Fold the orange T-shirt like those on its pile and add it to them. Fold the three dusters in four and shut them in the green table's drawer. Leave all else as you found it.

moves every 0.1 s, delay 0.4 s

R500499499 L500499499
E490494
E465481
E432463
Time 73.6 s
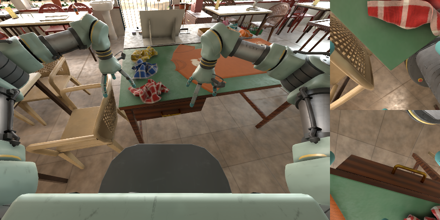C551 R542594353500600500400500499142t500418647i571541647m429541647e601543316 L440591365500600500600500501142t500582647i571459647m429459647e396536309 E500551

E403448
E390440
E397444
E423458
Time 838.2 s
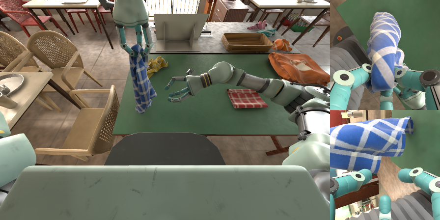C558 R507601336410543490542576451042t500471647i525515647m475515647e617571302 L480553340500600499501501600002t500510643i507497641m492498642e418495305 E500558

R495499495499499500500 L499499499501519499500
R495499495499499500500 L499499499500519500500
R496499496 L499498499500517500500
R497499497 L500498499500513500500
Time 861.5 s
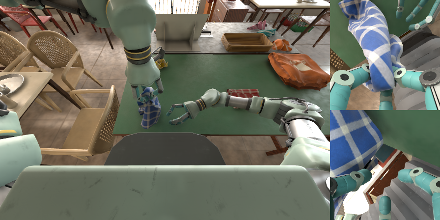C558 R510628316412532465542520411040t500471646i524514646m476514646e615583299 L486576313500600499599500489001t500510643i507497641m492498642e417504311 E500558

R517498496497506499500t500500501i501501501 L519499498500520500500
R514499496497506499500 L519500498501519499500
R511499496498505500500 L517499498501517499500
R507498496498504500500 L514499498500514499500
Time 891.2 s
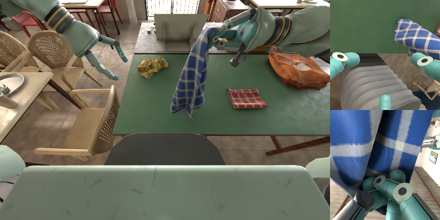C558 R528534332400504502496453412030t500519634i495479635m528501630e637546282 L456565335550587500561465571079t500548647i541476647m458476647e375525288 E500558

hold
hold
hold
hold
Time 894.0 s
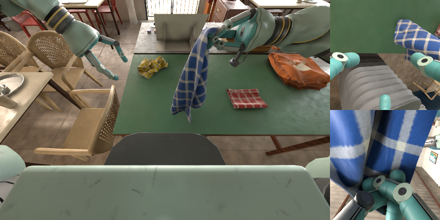C558 R528534332400504502496453412030t500519633i495479635m528500630e637546282 L456565335550587500561465571079t500548647i541476647m458476647e375525288 E500558

hold
Rt500506494
hold
hold
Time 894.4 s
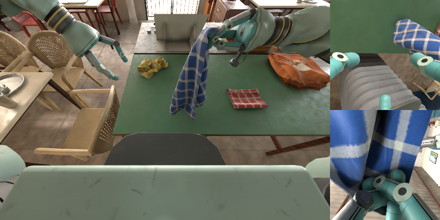C558 R528534332400504502496453412030t500519634i495478635m528500629e637546282 L456565335550587500561465571079t500548647i541476647m458476647e375525288 E500558

Rt500505495
hold
hold
hold
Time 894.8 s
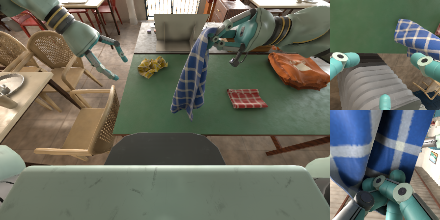C558 R528534332400504502496453412030t500520633i495478635m528500629e637546282 L456565335550587500561465571079t500548647i541476647m458476647e375525288 E500558

hold
hold
hold
hold
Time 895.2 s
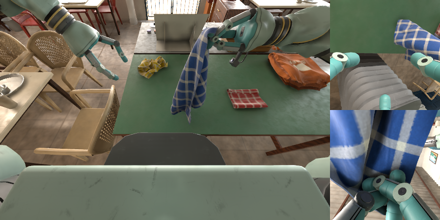C558 R528534332400504502496453412030t500520633i495478635m528500629e637546282 L456565335550587500561465571079t500548647i541476647m458476647e375525288 E500558

hold
hold
Rt500506494
hold
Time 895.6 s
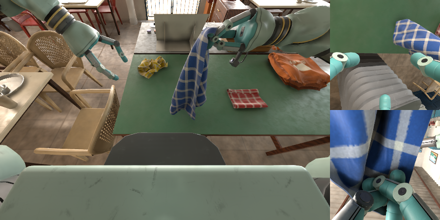C558 R528534332400504502496453412030t500519634i495478635m528500629e637546282 L456565335550587500561465571079t500548647i541476647m458476647e375525288 E500558

Rt500505495
Rt500505496
hold
hold
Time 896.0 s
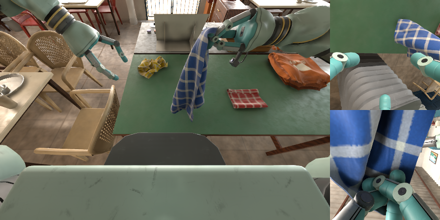C558 R528534332400504502496453412030t500520633i495478635m528500629e637546282 L456565335550587500561465571079t500548647i541476647m458476647e375525288 E500558

Rt500505495
hold
hold
hold
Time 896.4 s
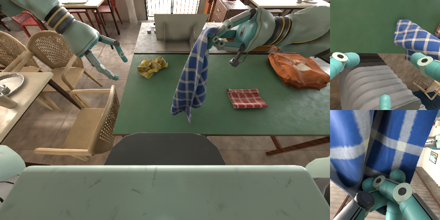C558 R528534332400504502496453412030t500520634i495478635m528500629e637546282 L456565335550587500561465571079t500548647i541476647m458476647e375525288 E500558

hold
Rt500506494
hold
hold
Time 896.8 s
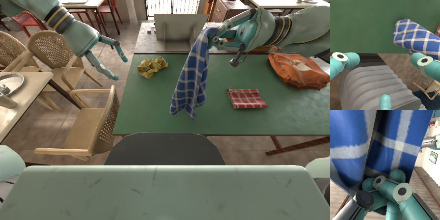C558 R528534332400504502496453412030t500519634i495478635m528500629e637546282 L456565335550587500561465571079t500548647i541476647m458476647e375525288 E500558

hold
Rt500505495
hold
hold
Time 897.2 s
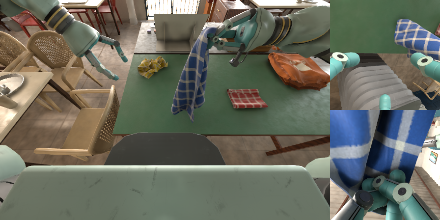C558 R528534332400504502496453412030t500519634i495478635m528500629e637546282 L456565335550587500561465571079t500548647i541476647m458476647e375525288 E500558

hold
hold
hold
hold
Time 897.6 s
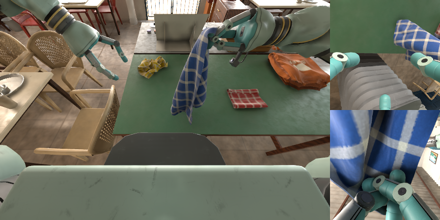C558 R528534332400504502496453412030t500520633i495478635m528500629e637546282 L456565335550587500561465571079t500548647i541476647m458476647e375525288 E500558

hold
hold
hold
hold
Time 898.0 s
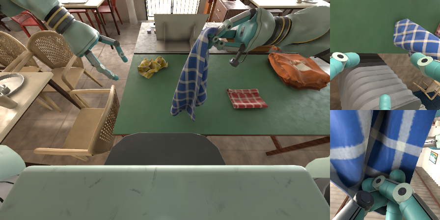C558 R528534332400504502496453412030t500519634i495478635m528500629e637546282 L456565335550587500561465571079t500548647i541476647m458476647e375525288 E500558

Rm502483489
hold
hold
hold
